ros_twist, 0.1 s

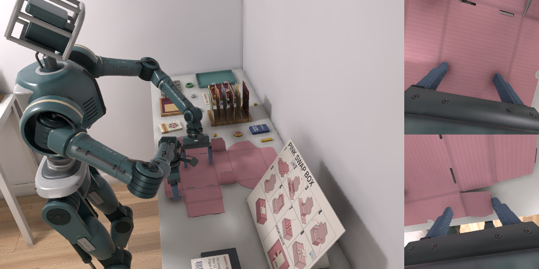R 373 -89 43, 1 6 -100, 1 -100 -6, 81. L 479 72 17, 0 -35 -94, -100 1 0, 95. Base. Camera 393 -1199 1027, 7 82 -56, 99 -12 -6

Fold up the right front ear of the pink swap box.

right_twist: {linear: {x: 0.005, y: -0.060, z: -0.088}, angular: {x: 0.00, y: 0.00, z: 0.00}}
right_gripper: {position: 0.080}
left_twist: {linear: {x: 0.000, y: 0.000, z: 0.000}, angular: {x: 0.00, y: 0.00, z: 0.00}}
left_gripper: {position: 0.095}
cmd_vel: {linear: {x: 0.000, y: 0.000}, angular: {z: 0.00}}
